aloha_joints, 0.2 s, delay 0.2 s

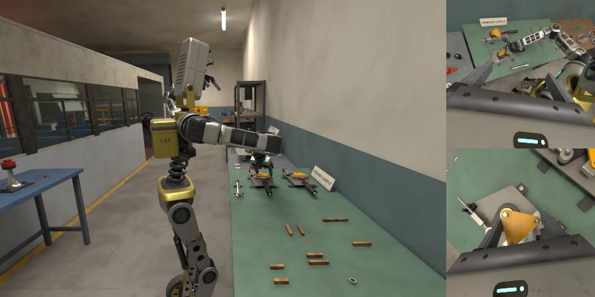R joints 77 17 -99 91 -125 56 49, 496 37 60, 39 29 -87, 60 -80 0, 79. L joints 17 113 43 105 -27 89 0, 256 236 572, 37 -61 -70, -77 -62 14, 110. Torso joints 467. Base. Camera -139 -1044 495, 32 92 -22, 94 -33 -2
[0.296, 1.974, 0.749, 1.835, -0.464, 1.547, -0.009, 1.00, 1.337, 0.300, -1.733, 1.593, -2.189, 0.982, 0.849, 0.72, 0.467, 0.000, 0.000, 0.000]

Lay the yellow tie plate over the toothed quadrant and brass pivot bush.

[0.294, 1.975, 0.749, 1.834, -0.464, 1.547, -0.009, 1.00, 1.333, 0.302, -1.735, 1.593, -2.192, 0.979, 0.849, 0.84, 0.467, 0.000, 0.000, 0.000]
